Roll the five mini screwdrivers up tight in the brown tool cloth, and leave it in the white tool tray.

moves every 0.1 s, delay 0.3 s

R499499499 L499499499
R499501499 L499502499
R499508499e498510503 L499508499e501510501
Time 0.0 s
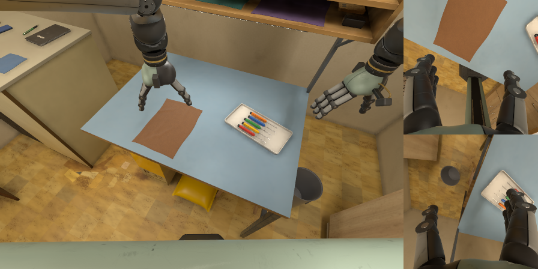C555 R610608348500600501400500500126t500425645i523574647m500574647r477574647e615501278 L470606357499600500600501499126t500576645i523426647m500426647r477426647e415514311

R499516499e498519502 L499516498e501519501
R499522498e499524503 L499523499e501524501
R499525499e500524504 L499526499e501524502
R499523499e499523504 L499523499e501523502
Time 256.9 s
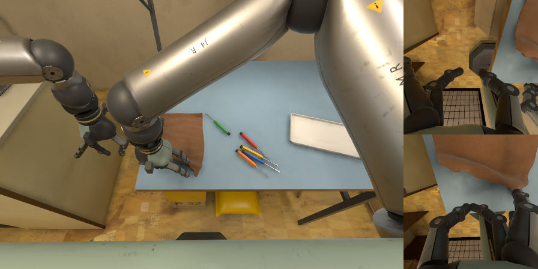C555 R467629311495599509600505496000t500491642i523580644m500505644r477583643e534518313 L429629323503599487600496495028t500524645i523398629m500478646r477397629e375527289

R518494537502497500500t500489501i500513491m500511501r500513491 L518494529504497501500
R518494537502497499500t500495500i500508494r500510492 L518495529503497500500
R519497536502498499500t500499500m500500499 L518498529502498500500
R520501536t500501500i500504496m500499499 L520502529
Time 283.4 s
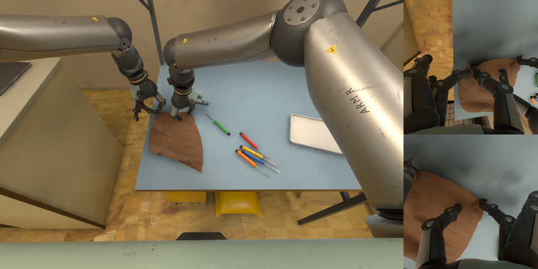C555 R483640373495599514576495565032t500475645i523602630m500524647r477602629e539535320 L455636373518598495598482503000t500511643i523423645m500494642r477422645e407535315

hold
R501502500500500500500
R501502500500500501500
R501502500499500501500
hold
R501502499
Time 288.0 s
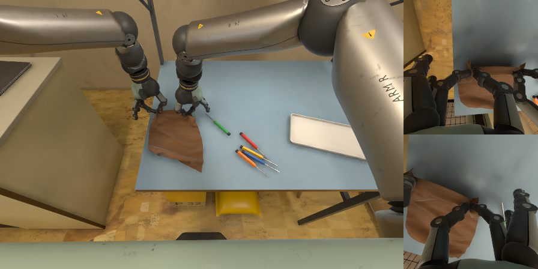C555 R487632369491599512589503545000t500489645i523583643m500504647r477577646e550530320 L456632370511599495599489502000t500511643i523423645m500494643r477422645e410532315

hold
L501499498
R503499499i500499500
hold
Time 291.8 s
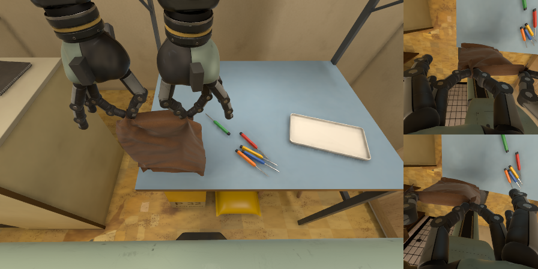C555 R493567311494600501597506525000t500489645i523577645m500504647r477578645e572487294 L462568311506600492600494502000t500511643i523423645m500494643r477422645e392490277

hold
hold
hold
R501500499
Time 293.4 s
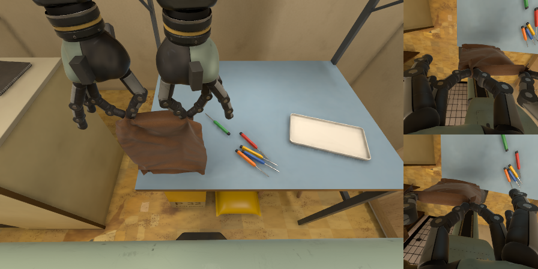C555 R493567311495600500597505525000t500489645i523577645m500504647r477578645e571487294 L462568311505599491600495502000t500511643i523423645m500494643r477422645e393490278

hold
hold
hold
hold
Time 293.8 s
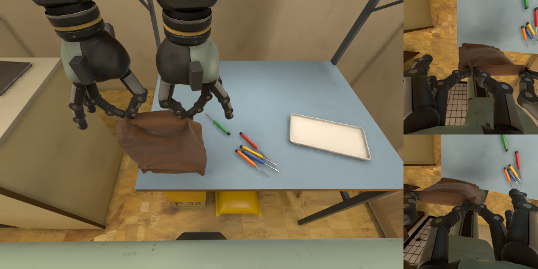C555 R493567311495600500597505525000t500489645i523577645m500504647r477578645e571487294 L462568311505599491600495502000t500511643i523423645m500494643r477422645e393490278

R501506497 L501505497
R501512496501500501500 L502512495
R501515496 L501515495
R501514496 L501514496501500499500
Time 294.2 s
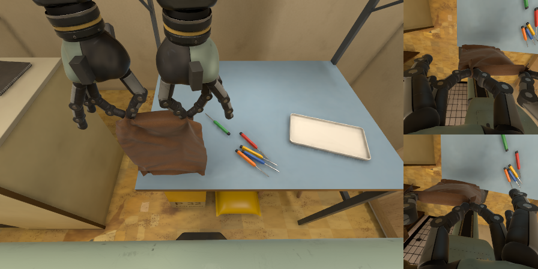C555 R493567311495600500597505525000t500489645i523577645m500504647r477578645e571487294 L462568311505599491600495502000t500511643i523423645m500494643r477422645e393490278

R501513499 L501513499
R501512504 L501512503500500500500
R501512507 L501511507
R501511510 L501511511
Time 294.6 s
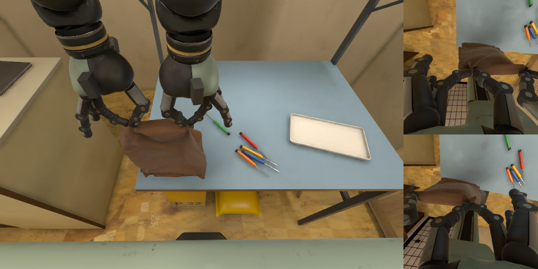C555 R493573310494600501597506525000t500489645i523577645m500504647r477578645e572490297 L462574310506599492600495502000t500511643i523423645m500494643r477422645e391493280

R501511513 L501511514
R500511516 L500511515e506503509
R500512519 L500512518e507503510
R500513520 L500513520e508504512
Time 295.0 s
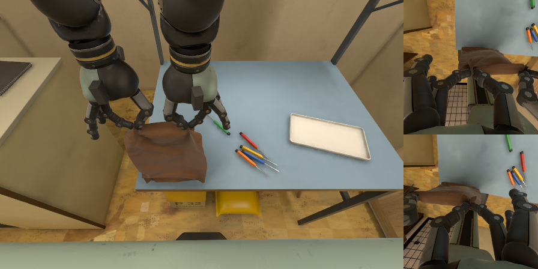C555 R493578312494600501597506525000t500489645i523577645m500504647r477578645e571492300 L462579312506599491600495502000t500511643i523423645m500494643r477422645e392495283

R501516521 L500515522
R501519524501500500500 L501518524501500500500
R500521525 L501521525502500500500
R500522526502500500500 L500523525
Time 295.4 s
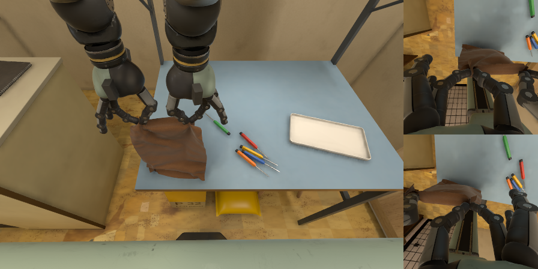C555 R493583320494600500597506525000t500489645i523577645m500504647r477578645e569495303 L462584320506599491600495502000t500511643i523423645m500494643r477422645e395497288

R500523525t500515493m500477487 L500523525
R500523524502500501500 L500523525502500500500
R500524524t500518491m500473484e491514509 L500524525
R501524524t500520490m500470481 L500524523
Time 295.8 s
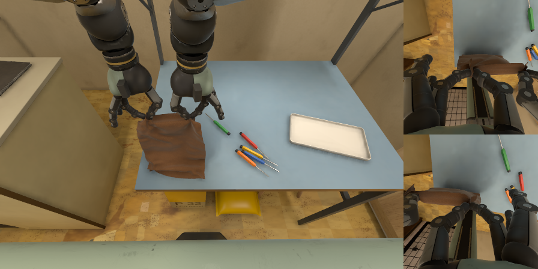C555 R493592331494600501597505525000t500489645i523577645m500504647r477578645e566501307 L462593331505600492600495501000t500511643i523423645m500494643r477422645e399501295

R500525524t500518491m500473484 L501525524502500500500
R500525523502500500500t500520490m500470481 L500525524
R500524523t500518491m500474484 L500524523e513513515
R500523522t500517492i500499500m500475485r500499500 L501523521
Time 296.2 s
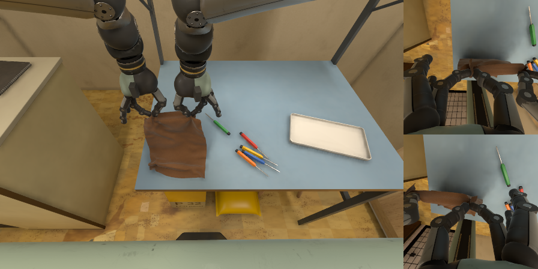C555 R492604344494600503597505526000t500489645i523577645m500504647r477578645e562507311 L462605343505600493600495501000t500511643i523423645m500494643r477422645e404507302

R500521520t500514494m500479489 L501521520e508521514
R501521519 L500520519e507525514
R500520519i500501500 L500520519
R500520518 L500520518
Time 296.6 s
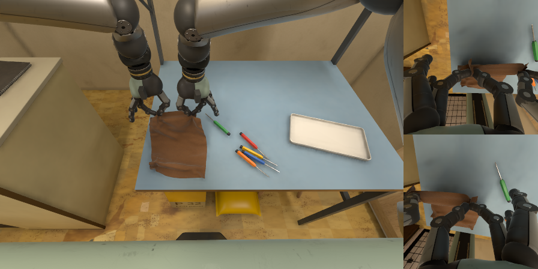C555 R492614353494600504596505526000t500489645i523577645m500504647r477578645e557514315 L462615353505600494600495501000t500511643i523423645m500494643r477422645e410513308

R501519516m500479488r500501500 L501519516
R501517515 L501517515e510519510
R500515513 L500515513e507521509
R500513511 L500513511
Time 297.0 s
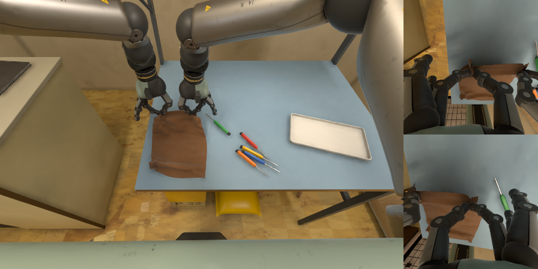C555 R492623362494600504596505526000t500489645i523577645m500504647r477577646e552522318 L462624362505600494600495501000t500511643i523423645m500494643r477422645e414522314

R500512508 L500512509
R501511507 L501511507501500500500
R501509506 L501509506
R501507504 L500507504
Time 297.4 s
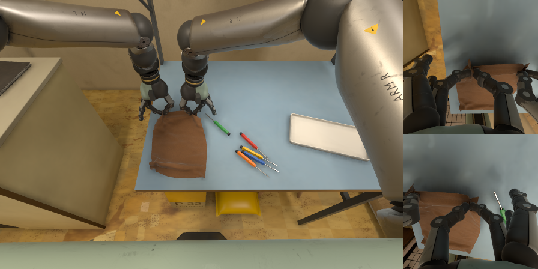C555 R492632369494600504596505526000t500489645i523578645m500504647r477578645e548528319 L462633369505600494600495501000t500511643i523423645m500494643r477422645e417529317

R501504501 L500504502
hold
hold
hold
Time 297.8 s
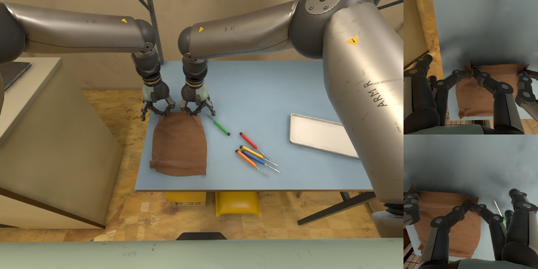C555 R492636372494600504596505526000t500489645i523578645m500504647r477578645e546532320 L462637372505600495600495501000t500511643i523423645m500494643r477422645e420532318

hold
hold
R500499500
hold
hold
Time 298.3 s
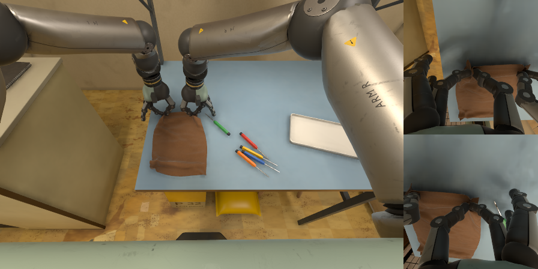C555 R492637373494600504596505526000t500489645i523578645m500504647r477578645e546532320 L462638372506600495600495501000t500511643i523423645m500494643r477422645e420533319

hold
R501499498500500501500
hold
R501501499500500499500 L501500499500500501500
R500503498501500498500 L500503499500500502500
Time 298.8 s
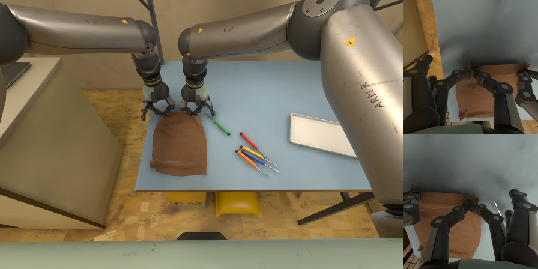C555 R492637373494600504597505526000t500489645i523578645m500504647r477578645e545532320 L462638372505600495600495501000t500511643i523423645m500494643r477422645e420533319

R500505497501500497500e492509500 L500505498500500503500
R501506497500500497500e492513501 L500506498500499504500
R501504498500500497500e492510501 L500504498e508508503
L501501499500500501500e503507502
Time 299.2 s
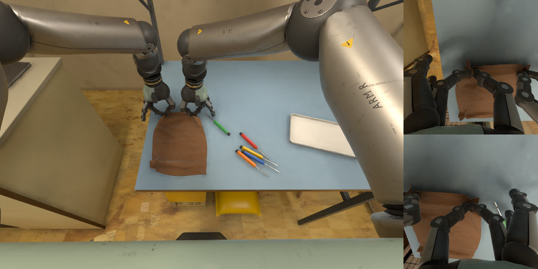C555 R492638373495600505597504526000t500489645i523578645m500504647r477578645e545533320 L462639372504600495600496501000t500511643i523423645m500494643r477422645e421533319

hold
hold
hold
R502500499t500512494i500502499m500482490r500502498 L500499499t500481490i500497499m500525485r500498499
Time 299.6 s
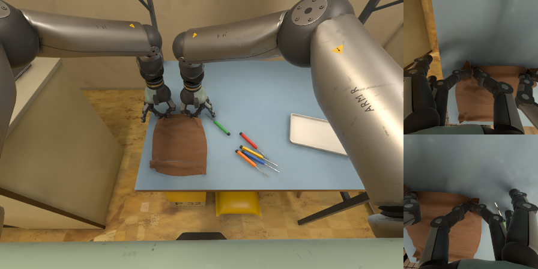C555 R492639372498600505597500526000t500489645i523578645m500504647r477578646e543535320 L461640372501600495600499502000t500511643i523423645m500494643r477422645e422535319

R503500499t500504497i500512494m500495495r500512494 L498499499t500496497i500488494m500507496r500488494
R503499499t500494499i500518490m500510499r500518489 L497499499t500514501i500484492m500484503r500480488
R503499499t500491499m500515499r500515491 L497499498t500520502i500482489m500476504r500482488
R503499499t500490500i500512491m500517500r500511492 L497499498t500522502i500485490m500472504r500485489
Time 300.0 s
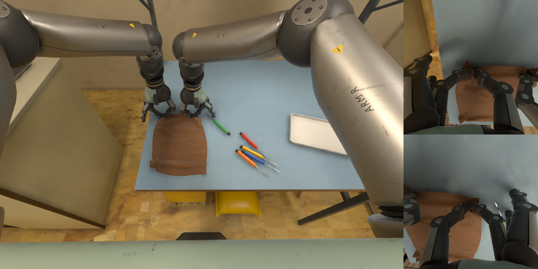C555 R492639372499600505597500526000t500488645i523578645m500504647r477578645e543535320 L461640372501600495600499502000t500511643i523422645m500494643r477422645e422535320

R503499500t500493501i500508494m500510501r500510492 L498499499t500514501m500484502
R503499500i500507494 L498499499t500506500i500494495m500494500
R504499499t500499500 L497499499t500501500i500497497m500498500
R503500499i500503497 L497500499
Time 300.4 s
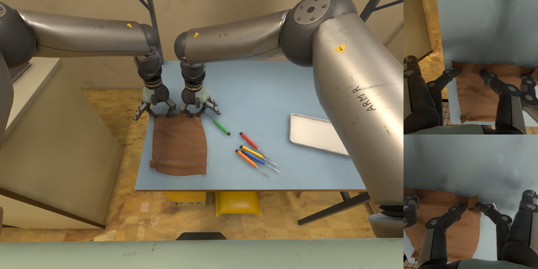C555 R493639373499600505597500526019t500481644i523596635m500517646r477596635e544535320 L460640372501600495600499502039t500529645i523401633m500473646r477401632e421535319

L498500498
R501501499 L498501498i500497497
L497501499
R501501499 L497501499m500498501
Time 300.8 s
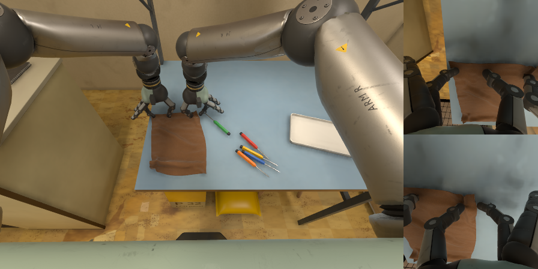C555 R494640373499600505597500526023t500479645i523602630m500520647r477602630e544535320 L458640372501600495600499502044t500532645i523400631m500470646r477398629e421535319

R501502499
hold
Lm500496502
Rt500500501 Lm500495502
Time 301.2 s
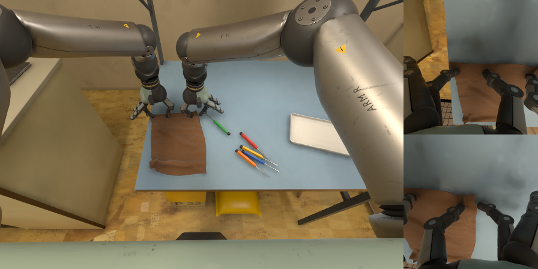C555 R494640373498600505597500526023t500479645i523602629m500520647r477602630e544535320 L457641372501600495600500502042t500532645i523400631m500472646r477398629e420535319

hold
Rm500499500 Lm500494501
R501499499 L500498498t500503500m500490501
R502493498 L499492498t500505500m500487501
R503489498 L498487497500499500500m500488501
R505486497500498500500 L497485496500496500500m500497500
R509488496500495499500m500501500 L495487493499491500500m500503499
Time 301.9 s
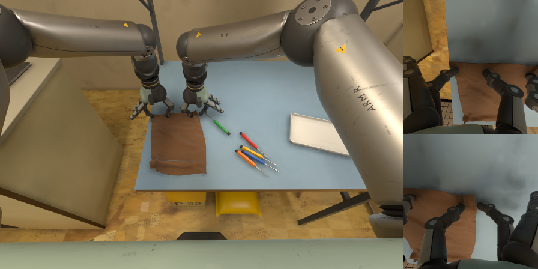C555 R494640373498600505597500526022t500479645i523603629m500519647r477602630e544535320 L457640372500600495600500502047t500532645i523400631m500467647r477398629e420534319

R514490495500490498500 L492488491499486499500m500505499
R518492495499487497500 L490489490499483499500
R520493494498486497500t500500499 L488490489499482499500
R521493494499486497500e513495500 L488491489499482499500
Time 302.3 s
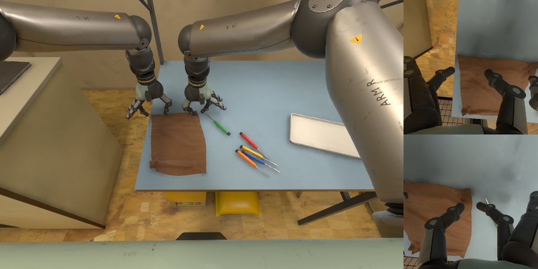C555 R497635372499600505595499531022t500479645i523603629m500519647r477602630e547531320 L455634370501600494599500511056t500536645i523399631m500462647r477398629e417532318

R522494493499486497500e514496500 L488491489498482499500
R517495494499489498500e509497500 L488491489498482499500
R509497497 L489491488499482499500
L489492487499482499500
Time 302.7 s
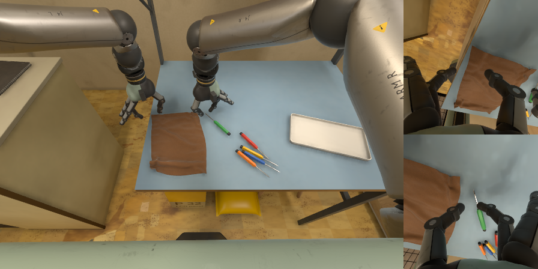C555 R505632370503600504586496550023t500479645i523603629m500520647r477602630e552527319 L450631366505600494593498537054t500536645i523399631m500464647r477398629e408531314

L490493486499482499500
R500500499500500500500 L492495485499482499500
L496497483498482499500
R501499499 L498498480498482499500
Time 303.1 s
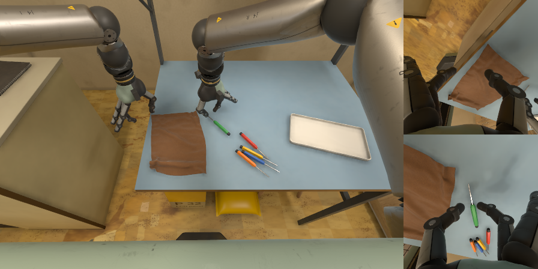C555 R509631369504600503582495556023t500479645i523603629m500520647r477602630e555525319 L445628361508599494579497561054t500536645i523399631m500464647r477398629e398531310

L499499479499482499500
L499500478499482499500
L499500479499482499500
L499500478498482499500
